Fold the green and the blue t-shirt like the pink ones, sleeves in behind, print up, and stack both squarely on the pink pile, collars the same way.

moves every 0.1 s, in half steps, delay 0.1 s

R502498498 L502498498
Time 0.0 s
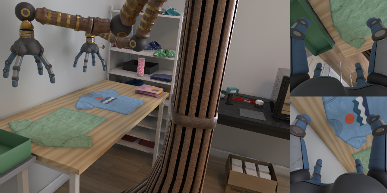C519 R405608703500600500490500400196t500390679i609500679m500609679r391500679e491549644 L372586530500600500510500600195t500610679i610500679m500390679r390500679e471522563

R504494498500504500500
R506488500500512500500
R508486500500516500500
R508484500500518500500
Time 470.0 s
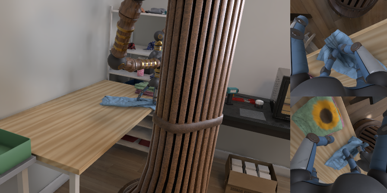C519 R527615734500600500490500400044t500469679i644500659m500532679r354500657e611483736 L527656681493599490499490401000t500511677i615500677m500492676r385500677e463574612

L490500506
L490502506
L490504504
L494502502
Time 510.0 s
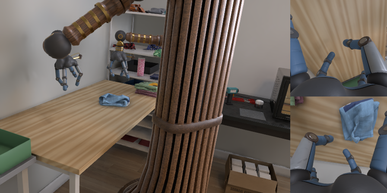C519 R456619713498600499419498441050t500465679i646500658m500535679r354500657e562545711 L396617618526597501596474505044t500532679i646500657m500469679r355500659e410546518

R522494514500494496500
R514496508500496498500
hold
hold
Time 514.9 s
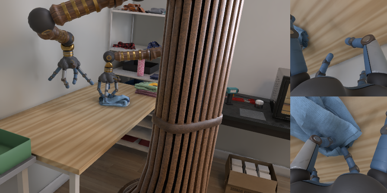C519 R442653682500600500400500494030t500475679i646500658m500524679r354500658e545560688 L390622635507600505477507403059t500540679i646500657m500460679r355500659e389523531

R504498522 L502510530506520496500
R504498522 L502510532508520496500
R504496522 L504510530508522494500
R502496522 L506510530506522494500
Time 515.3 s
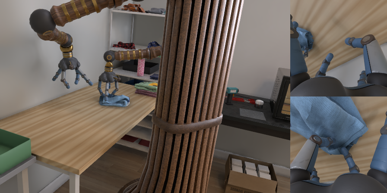C519 R442653688500600500400500494030t500475679i646500658m500524679r354500658e545559690 L390625643513599509461513409060t500540679i646500657m500460679r355500659e388524537

R502498522 L504512532506522494500
R502500520 L504512534508524494500
R504500520 L504514532508524494500
R504498518 L506514530508522494500e500510540
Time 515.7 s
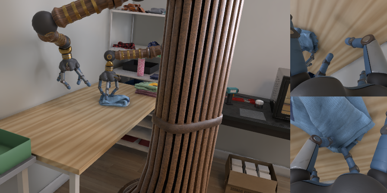C519 R442653693500600500400500494030t500475679i646500658m500524679r354500658e544558691 L391628651520597511446520419060t500540679i646500657m500460679r355500659e388526544

R504498516 L508516530508522494500e500508540
R504500514 L508516530508522494500
R502500514 L508518530506522494500
R502498512 L508518528506524496500
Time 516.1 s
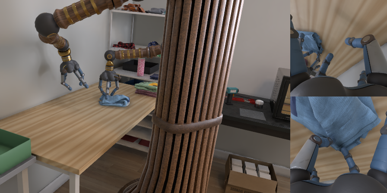C519 R442653697500600500400500494030t500475679i646500658m500524679r354500658e544557691 L392632658527595512433528431060t500540679i646500657m500460679r355500659e388528552

R502492508 L510518528508524496500
R504484506500500504500 L510520526508522494500
R504478506500500506500 L510520526506522494500
R506478506500500506500 L512520526506522496500
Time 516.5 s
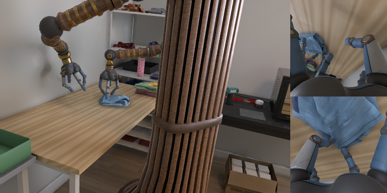C519 R442652699499600500400499494030t500475679i646500658m500524679r354500658e545557692 L393637664534593511423534446060t500540679i646500657m500460679r355500659e390532560

R506476504500500506500 L512520524506522496500
R510476504500500506500 L510520522508520494500
R512476502500500506500 L510520522508520494500
R514476502500500506500e522500512 L512520522506520496500
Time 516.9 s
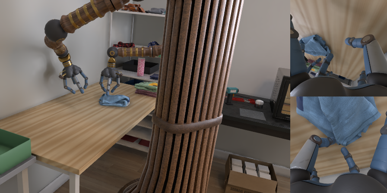C519 R443647700494600500400494494030t500475679i646500658m500524679r354500658e550558694 L395641670540591510417541461060t500540679i646500657m500460679r355500659e392536570

R518474500500500506500 L512520522506518496500
R522474498500500506500 L510518520506518496500
R524478494498500506500 L512518518504518496500
R524480494498500506500 L512518518504516496500
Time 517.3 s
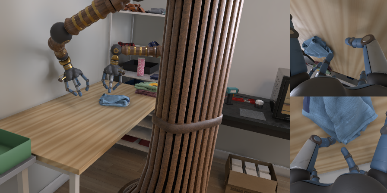C519 R446642700489599500401489494030t500475679i646500658m500524679r354500658e558560696 L397646675545589507414546476060t500540679i646500657m500460679r355500659e395539579

R524482494500500506500 L510516516506516498500
R524482494500500506500 L508514516506516498500e515500550
R522484494500500504500 L508514514504514498500
R518486494500500504500 L508512512502512498500
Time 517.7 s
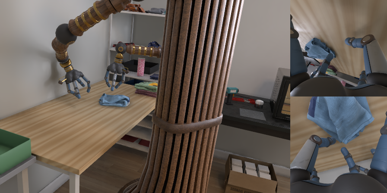C519 R451638699484599499401484494030t500475679i646500658m500524679r354500658e566563695 L399650678549587504414549490060t500540679i646500657m500460679r355500659e399540589

R510492496 L506506506
R506496498 L504500502502502500500
hold
hold
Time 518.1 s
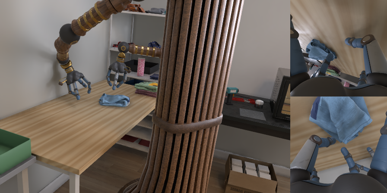C519 R453636699483598499402483494030t500475679i646500658m500524679r354500658e570564695 L400652680550586503414550495060t500540679i646500657m500460679r355500659e401541594

L504496498
hold
hold
R504500502
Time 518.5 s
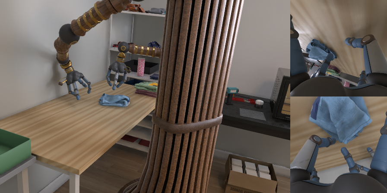C519 R453636698483599499402483494030t500475679i646500658m500524679r354500658e570564695 L400652680550586503414550495060t500540679i646500657m500460679r355500659e401541593

hold
hold
hold
R516492500500502502500t500495500m500505500 L508490500498498504500t500505500m500495500
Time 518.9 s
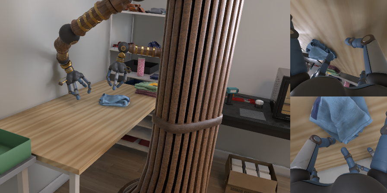C519 R453636699483599499402483494030t500475679i646500658m500524679r354500658e570564695 L400652680550586503414550495060t500540679i646500657m500460679r355500659e401541593

R532484502500506502500t500490500m500511500 L514484500498494506500t500511500m500489500
R540480502500508504500t500485500m500516500 L516478498498494508500t500516500m500484500
R542480503500508504500t500484500m500517500 L518476498498494508500t500516500m500484500
R546480505500508504500t500489500e542508495 L518474500498492508500t500510500
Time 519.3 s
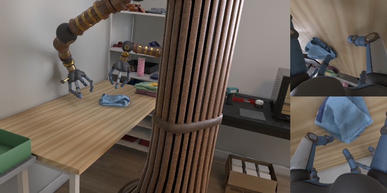C519 R459633699480598500402480498053t500463679i646500658m500536679r354500658e576567693 L402649680546589503412546491084t500552679i646500657m500449679r355500659e399540589

R548478505500508504500 L520476498498492508500m500494500
R552480505500508504500 L522476500498492508500
R554480503500510504500 L524474500498492510500
R554480501502510504500 L526472500498492510500e486480492
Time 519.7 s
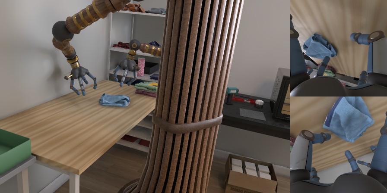C519 R469628701477597502403477505070t500455679i646500658m500545679r354500658e588570690 L406644681540592505410540485099t500560679i646500657m500441679r355500659e395537584

R556482499502510504500 L526472500498492510500
R558486497500510504500 L526474500498492510500
R560490495500510504500 L528474500498492510500
R560494493500512504500 L530476500498492510500
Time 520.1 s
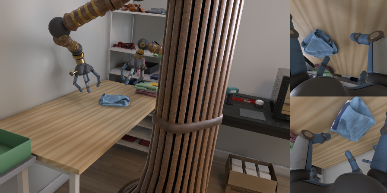C519 R480625700473596505404473511071t500455679i646500658m500545679r354500658e601573682 L410639681532594505408533479099t500560679i646500657m500441679r355500659e392533580

R560498489500512502500 L530476500498490510500
R560500487500510502500 L530478500496490510500
R558502485500510504500 L530480500496492510500
R558506483500510504500 L532480502498492510500
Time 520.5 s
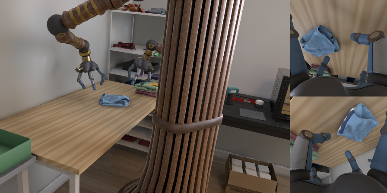C519 R494624698470595508407469520071t500455679i646500658m500545679r354500658e615575675 L417634681523597505407524470099t500560679i646500657m500441679r355500659e390530579

R556508483500508504500 L530480502498492510500e496486518
R552508483500508504500 L530482500498494510500
R552508483500510502500 L528484500498494510500
R548508481500508502500 L528486500498492508500
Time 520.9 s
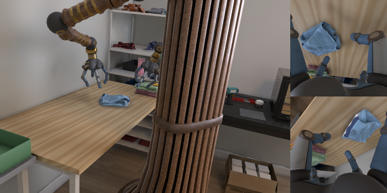C519 R506626694467594511410465527071t500455679i646500658m500545679r354500658e630572671 L423630682515599505408516465099t500560679i646500657m500441679r355500659e389527582

R544508481500506504500e552470507 L524486500498494508500
R540508485500506504500e548462523 L522488500498494508500
R534508488498506502500e538470512 L520488500498494506500
R520504492e518488500
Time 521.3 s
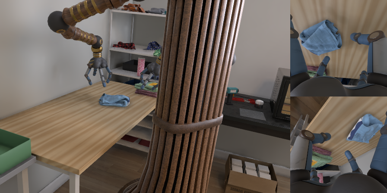C519 R515628691465593513413463532071t500455679i646500658m500545679r354500658e642565671 L428628682509600504409510459099t500560679i646500657m500441679r355500659e389526585

Re504498500
R500498496500500500500 L500500498
hold
R500500498 Lm500499500
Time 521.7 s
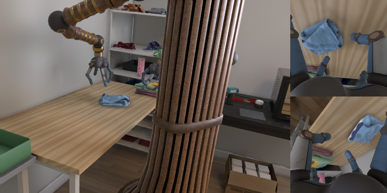C519 R517628690465593513413463533071t500455679i646500658m500545679r354500658e645563671 L429627682508600504409509459099t500560679i646500657m500441679r355500659e389526586

Lt500508502i495500504m500492502r504500503
Lt500519503i484500512m500476504r515500511
Lt500539502i472500518m500461502r526500516
Lt500539499i470500517m500459498r522500512
Lt500530497i477500511m500471496r520500508
